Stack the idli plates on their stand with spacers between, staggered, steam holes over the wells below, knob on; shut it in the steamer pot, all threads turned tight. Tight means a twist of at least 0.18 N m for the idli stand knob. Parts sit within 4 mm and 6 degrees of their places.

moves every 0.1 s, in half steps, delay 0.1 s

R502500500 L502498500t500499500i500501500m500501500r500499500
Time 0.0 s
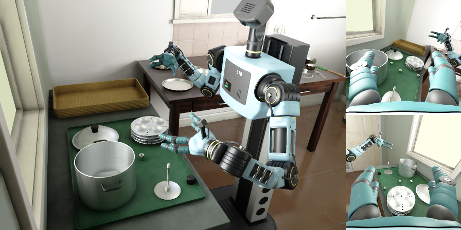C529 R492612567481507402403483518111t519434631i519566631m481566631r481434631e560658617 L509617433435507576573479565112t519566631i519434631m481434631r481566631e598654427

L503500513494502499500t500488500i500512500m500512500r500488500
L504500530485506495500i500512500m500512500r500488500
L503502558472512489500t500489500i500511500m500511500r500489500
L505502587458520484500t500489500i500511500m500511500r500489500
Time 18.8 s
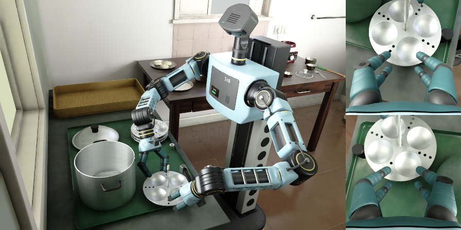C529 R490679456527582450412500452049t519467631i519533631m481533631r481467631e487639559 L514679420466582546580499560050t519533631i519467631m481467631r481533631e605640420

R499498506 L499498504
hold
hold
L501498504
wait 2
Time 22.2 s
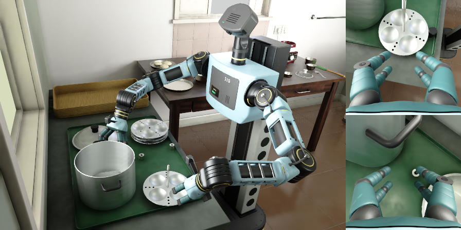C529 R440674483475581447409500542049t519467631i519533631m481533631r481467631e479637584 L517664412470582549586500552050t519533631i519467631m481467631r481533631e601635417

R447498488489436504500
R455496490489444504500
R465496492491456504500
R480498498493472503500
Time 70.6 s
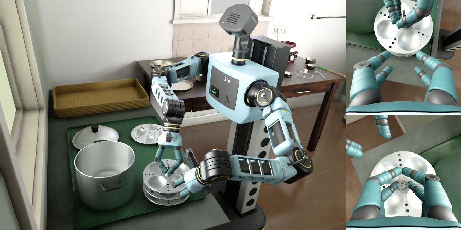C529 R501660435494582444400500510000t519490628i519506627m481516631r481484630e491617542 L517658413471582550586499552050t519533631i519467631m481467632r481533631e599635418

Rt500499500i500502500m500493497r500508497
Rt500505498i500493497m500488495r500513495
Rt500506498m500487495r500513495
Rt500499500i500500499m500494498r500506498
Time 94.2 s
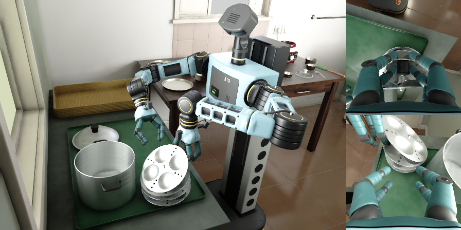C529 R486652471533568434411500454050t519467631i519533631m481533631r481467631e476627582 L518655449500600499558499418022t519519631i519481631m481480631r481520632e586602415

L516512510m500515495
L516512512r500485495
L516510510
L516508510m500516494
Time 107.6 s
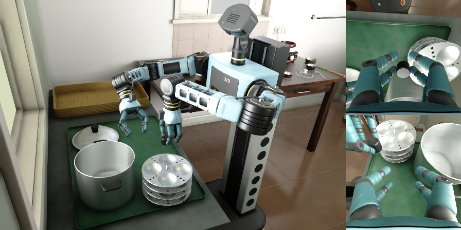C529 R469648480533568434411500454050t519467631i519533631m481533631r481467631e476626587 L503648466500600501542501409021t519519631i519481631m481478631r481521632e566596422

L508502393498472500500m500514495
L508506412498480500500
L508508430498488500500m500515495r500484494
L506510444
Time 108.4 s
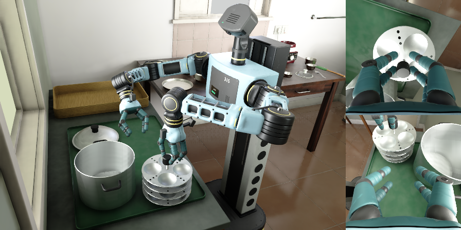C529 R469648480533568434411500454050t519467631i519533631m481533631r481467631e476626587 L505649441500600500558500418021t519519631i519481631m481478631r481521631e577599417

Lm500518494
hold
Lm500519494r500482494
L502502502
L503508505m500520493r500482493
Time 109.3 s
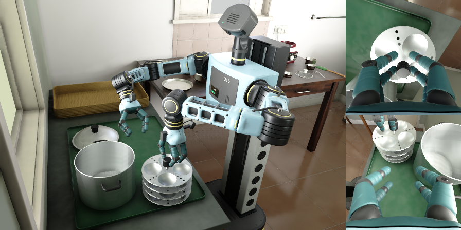C529 R469648480533568434411500454050t519467631i519533631m481533631r481467631e476626587 L505652441500600500558500418021t519519631i519481631m481479632r481521632e578600417

L502516502m500521492r500480492
L502518502m500522492
L502514500
Lr500479492
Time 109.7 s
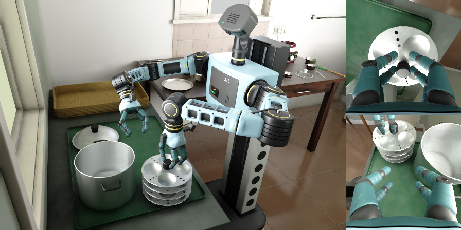C529 R469648480533568434411500454050t519467631i519533631m481533631r481467631e476626587 L505654441500600500558500418021t519519631i519481631m481479632r481521631e578601417

L502502498500518500500m500523491
L506500493500550500500
L509500486500586500500
L511500480500616502500m500524490r500478491e511504496
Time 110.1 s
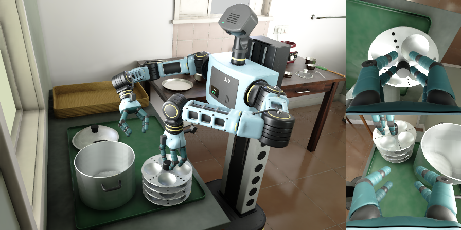C529 R469648480533568434411500454050t519467631i519533631m481533631r481467631e476626587 L505655441500600500547500412021t519519631i519481631m481479632r481521631e578602417

L508500475500634502500e511504496
L504500472500642500500e507504497
L498500471498646500500m500525490e498506500
L492500472498646500500r500478491e496502501
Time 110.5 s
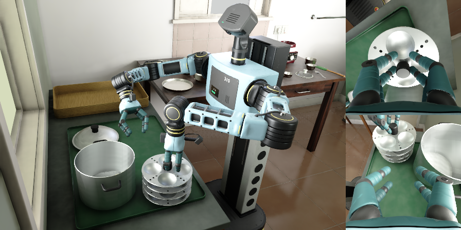C529 R469648480533568434411500454050t519467631i519533631m481533631r481467631e476625587 L506655437500600501479501402021t519519631i519481631m481479632r481520631e580602416

L487500475498646502500
L482500480498646502500m500526489
L479500483498648502500
L476500488498648500500r500477491
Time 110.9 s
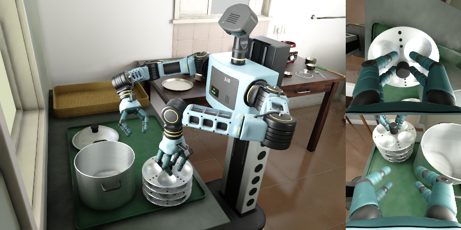C529 R469648480533568434411500454050t519467631i519533631m481533631r481467631e476626587 L504655433500600501416500446021t519519631i519481631m481479632r481520631e579603416

L473500494498648500500m500527489
L471500500500648500500
L472500506500648502500m500527488e471498510
L473500512500648502500
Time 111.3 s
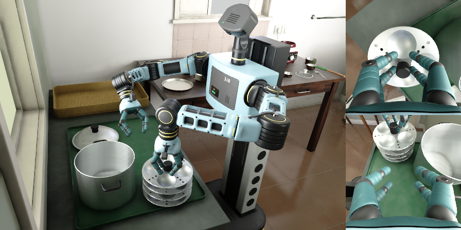C529 R469648480533568434411500454050t519467631i519533631m481533631r481467631e476626587 L501655432501600500401501513021t519519631i519481631m481479632r481520631e575604417

L476500517500646502500m500528488r500476490
L479500522500646502500
L484500525500648502500
L489500528500648502500m500529487
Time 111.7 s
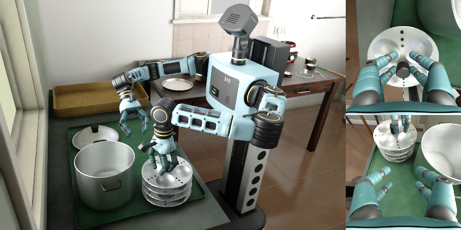C529 R469648480533568434411500454050t519467631i519533631m481533631r481467631e476626587 L496655434500600500447500585021t519519631i519481631m481479631r481520631e571604418

L495500532500648502500
L499500533500648502500r500475490
L505500532500648500500e493500503
L511500531500648500500e500498500
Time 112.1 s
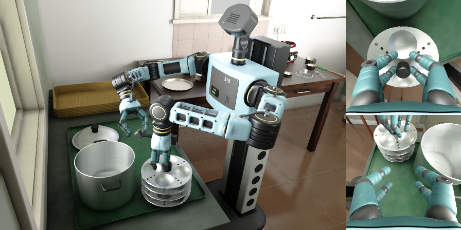C529 R469648479533568434411500454050t519467631i519533631m481533631r481467631e476626587 L495655438500600500524500597021t519519631i519481631m481479631r481520631e570605419

L516500528500648500500m500530486
L521500525500648500500
L525500518500640500500r500474489
L526500512500630500500
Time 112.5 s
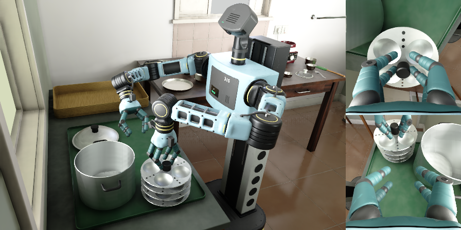C529 R469648480533568434411500454050t519467631i519533631m481533631r481467631e476625587 L497655442500600500586501551021t519519631i519481631m481479631r481520631e570605419

L523500507500602500500m500531486
L516500504500566498500
hold
Lm500531485
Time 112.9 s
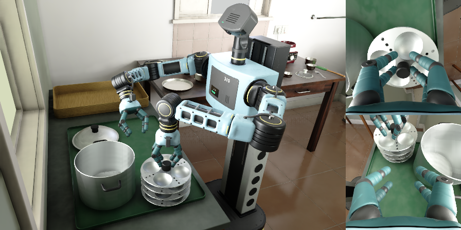C529 R469648480533568434411500454050t519467631i519533631m481533631r481467631e476625587 L500655443499600500600501500021t519519631i519481631m481479631r481520631e573606418

Lr500473489
Lm500532485
hold
Lt500511500i500489500m500521489r500484492
Lm500520489r500486492
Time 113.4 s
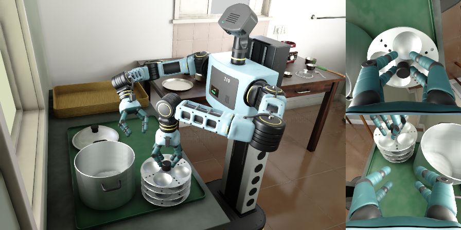C529 R469648480533568434411500454050t519467631i519533631m481533631r481467631e476625587 L500655443500600500600500497021t519519631i519481631m481479631r481520631e573606418

Lm500518490r500487493
Lm500516492r500488494
Li500498500m500515493r500490495
Lm500513494r500491496
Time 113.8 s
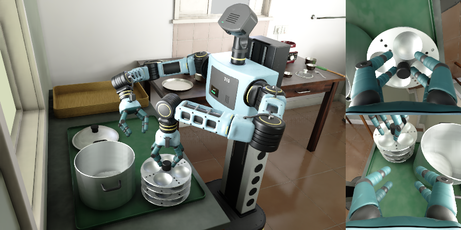C529 R469648480533568434411500454050t519467631i519533631m481533631r481467631e476625587 L500656443500600500600500497043t519530631i519471631m481479629r481522629e573606418

Lm500511495r500493497
Lm500509496r500494498
L500496502500480500500m500508497r500495499
L494496501500448500500m500506498r500496499
L488496499500412500500m500505499r500498500
L482498496500382502500m500503499r500499500e484494507
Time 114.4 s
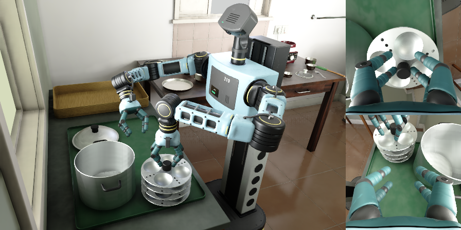C529 R469648480533568434411500454050t519467631i519533631m481533631r481467631e476625587 L500656443500600501600500506043t519530631i519470631m481479629r481522629e572606418

L481498494500362502500m500502500r500501501e482490508
L482498488500352500500m500501500r500503501
L486498480500348500500m500499501r500505502
L489498477500348500500m500498501r500507501
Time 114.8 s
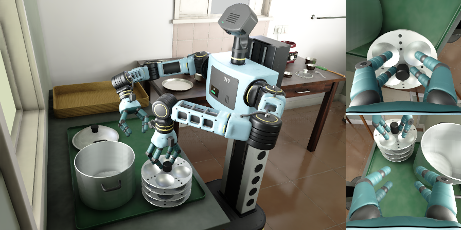C529 R469648480533568434411500454050t519467631i519533631m481533631r481467631e476625587 L497656442500600501575500566043t519530631i519470631m481478629r481523630e570605419

L496498474500348500500m500497501
L499500475500348500500m500497501
L506500475500348500500m500498501e509492498
L510500476500348500500m500499500e511494496
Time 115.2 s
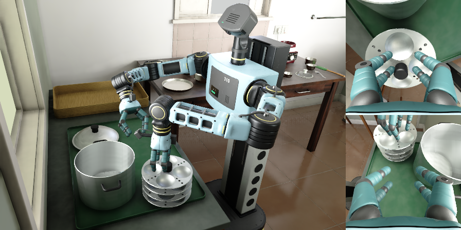C529 R469648480533568434411500454050t519467631i519533631m481533631r481467631e476625587 L495655438500600501504499600043t519530631i519470631m481473631r481529631e570605419

L515498477500348500500m500499500e513494495
L519498480500348500500e518494494
L522498484500348500500e518496494
L525500489500348500500m500499500
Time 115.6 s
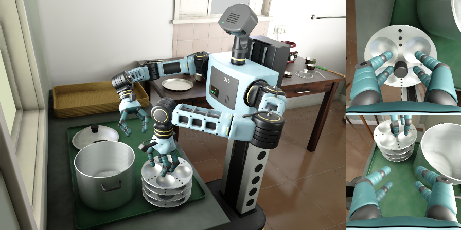C529 R469648480533568434411500454050t519467631i519533631m481533631r481467631e476625587 L497656434500600501430499571043t519530631i519470631m481471631r481530631e572604418

L526498494500350498500
L527498498500350498500
L526498504500350498500
L526498510500348500500
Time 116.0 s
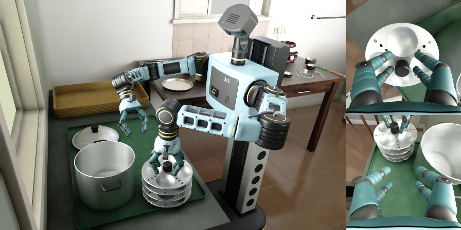C529 R469648480533568434411500454050t519467631i519533631m481533631r481467631e476626587 L501656432500600501400500498043t519530631i519470631m481470631r481530631e576604417

L524500514500348500500
L520500519500348500500e511490498
L516498522500348498500
L511498525502350498500
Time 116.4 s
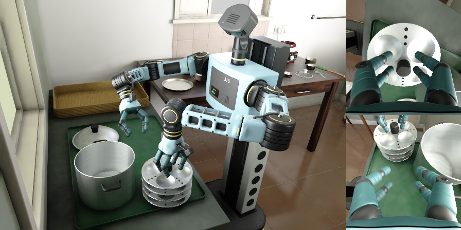C529 R469648480533568434411500454050t519467631i519533631m481533631r481467631e476626587 L504656434499600500433499426043t519530631i519470631m481470631r481530631e579603416

L506498528502350500500
L502500527502350500500
L496500526500354500500
L493498521500366498500
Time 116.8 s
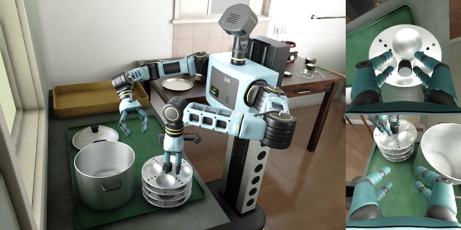C529 R469648480533568434411500454050t519467631i519533631m481533631r481467631e476626587 L505656438499600500507500400043t519530631i519470631m481470631r481530631e579602416

L491498514500394500500
L494498509502434500500
hold
hold
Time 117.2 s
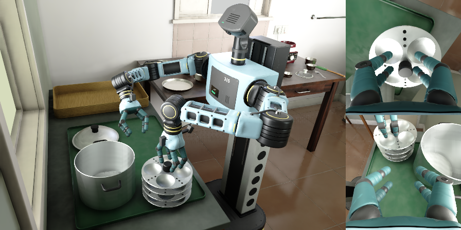C529 R469648480533568434411500454050t519467631i519533631m481533631r481467631e476626587 L504656440500600500564500423043t519530631i519470631m481470631r481530631e577602417

L502500502500496500500
hold
hold
L502498500
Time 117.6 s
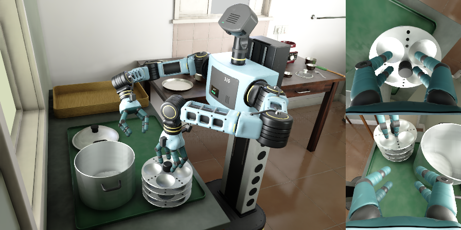C529 R469648480533568434411500454050t519467631i519533631m481533631r481467631e476626587 L504656440500600500568501427043t519530631i519470631m481470631r481530631e577602417

Lt500489500i500511500m500511500r500489500
Lt500495499i500508499m500508499r500493499
Lt500497500i500503500m500504500r500497500
Lt500495500i500505500m500505500r500502500
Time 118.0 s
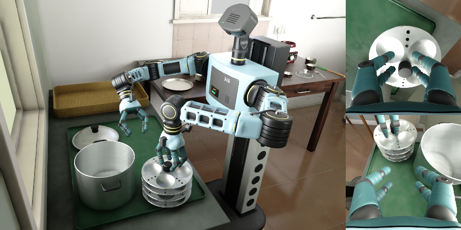C529 R469648480533568434411500454050t519467631i519533631m481533631r481467631e476626587 L504656440500600500568500427031t519524631i519476631m481476631r481526631e577602417

Lt500492498i500511497m500512497r500488497
Lt500484495i500523492m500523491r500475492
Lt500483493i500527487m500527487r500468487
Lt500490496i500516492m500522490r500473489
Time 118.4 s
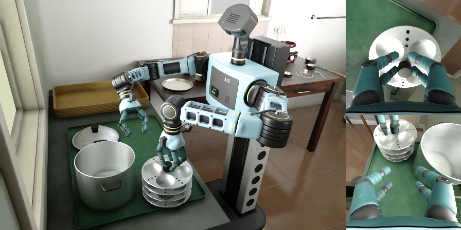C529 R469648480533568434411500454050t519467631i519533631m481533631r481467631e476626587 L504656440500600500568500427018t519518630i519483630m481482630r481525631e577602417

Lt500510504i500485506m500498501r500495500
Lt500510505r500494501
L502498500500518500500m500498501e498494502
L507502497500552500500m500499501r500491500
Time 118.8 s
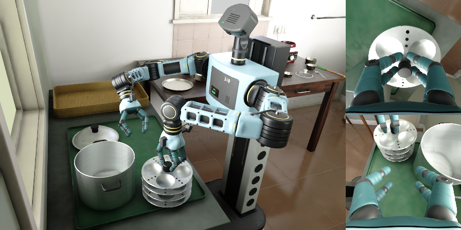C529 R469648480533568434411500454050t519467631i519533631m481533631r481467631e476626587 L504655440500600500568500427011t519516630i519488628m481481631r481524632e577602417

L508502492500588500500r500491498
L509502486500620500500r500490498
L506502481500638500500m500501500r500489497
L503502478500648500500
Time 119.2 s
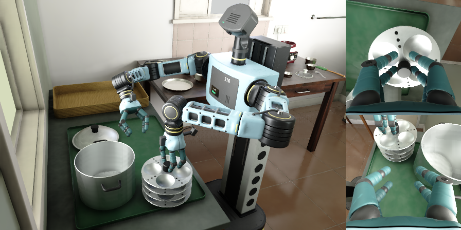C529 R470648480533568434411500454050t519467631i519533631m481533631r481467631e476625587 L505656439500600500538500408021t519519631i519481631m481479632r481523632e578602416

L499502477500652500500r500490497e502506498
L493502478500654500500m500503499r500490497e496502501
L488502481498654500500m500504499r500490497
L483500484498654502500m500505499r500490497
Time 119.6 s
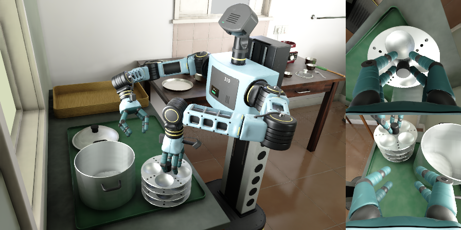C529 R469648479533568434411500454050t519467631i519533631m481533631r481467631e476625587 L505656435500600501461501408021t519519631i519481631m481478632r481521632e579603416

L480500489498652502500r500490497
L479500493500652500500m500506499r500489497
L476500497498652500500m500507498
L475500503498654500500e475498509
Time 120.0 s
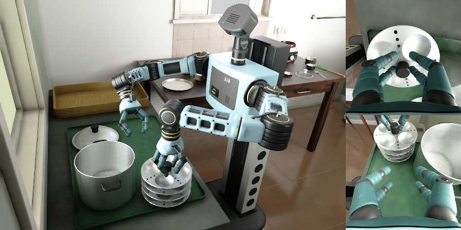C529 R469648479533568434411500454050t519467631i519533631m481533631r481467631e476626587 L502656432500600500406500465021t519519631i519481631m481478632r481520631e577604416

L476500507500654502500m500508498
L477500513500654502500m500509498
L480500516500652502500m500510498
L483500521500652502500
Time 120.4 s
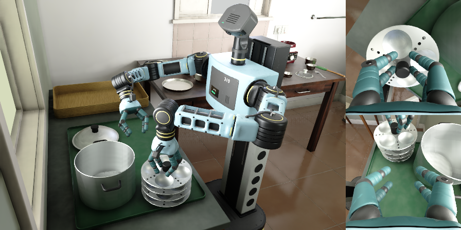C529 R469648480533568434411500454050t519467631i519533631m481533631r481467631e476626587 L498656432500600501410500545021t519519631i519481631m481477632r481519631e573604418

L486500524500650502500m500512497
L492500527500650502500
L496500528500650502500m500513497
L500502529500652500500m500514496r500490496e491500504
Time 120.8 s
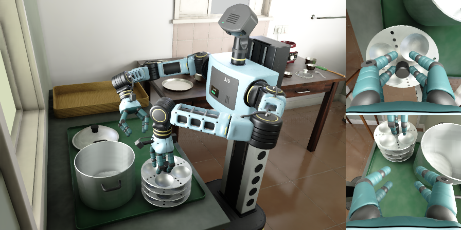C529 R469648480533568434411500454050t519467631i519533631m481533631r481467631e476626587 L496656436500600500471500596021t519519631i519481631m481477632r481519631e570605419

L506502528500652500500e493498503
L510500527500652500500m500515496
L515500524500650500500m500515496
L518500520500650500500r500489497
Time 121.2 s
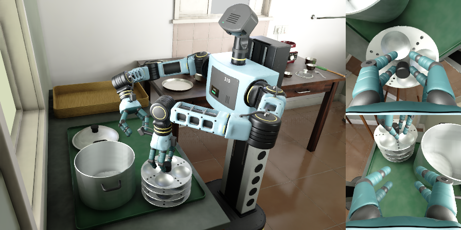C529 R469648480533568434411500454050t519467631i519533631m481533631r481467631e476625587 L496656439500600500540500592021t519519631i519481631m481478632r481520631e570605419

L521500515500644500500m500515495
L523500509500634500500m500516495
L520500504500606500500r500487496
L514500503500568500500m500516495
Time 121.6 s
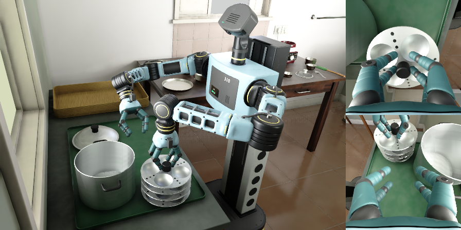C529 R469648480533568434411500454050t519467631i519533631m481533631r481467631e476625587 L499656442500600500596500527021t519519631i519481631m481479632r481521631e572606418

Lr500486496
hold
Lm500516494
Lr500485495
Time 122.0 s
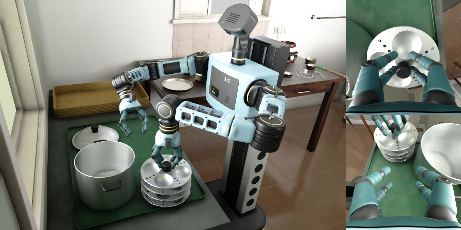C529 R469648480533568434411500454050t519467631i519533631m481533631r481467631e476625587 L500656442500600500600500498021t519519631i519481631m481479632r481521631e573606418

Lm500517494
Lt500511500i500489500m500505496r500496497
Lm500503496r500498497
Lm500502496r500500497
Li500496500m500501497r500501498
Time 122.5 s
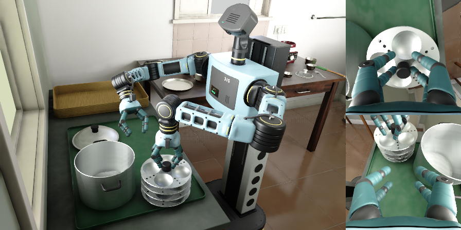C529 R469648480533568434411500454050t519467631i519533631m481533631r481467631e476625587 L500656442500600500600500498036t519526631i519474631m481479630r481522630e573606418

Lm500500499r500502499
Lt500501500m500498500r500503500
L500498502500482500500m500497501r500505501
L494498501500450500500m500496501r500506502e491494504
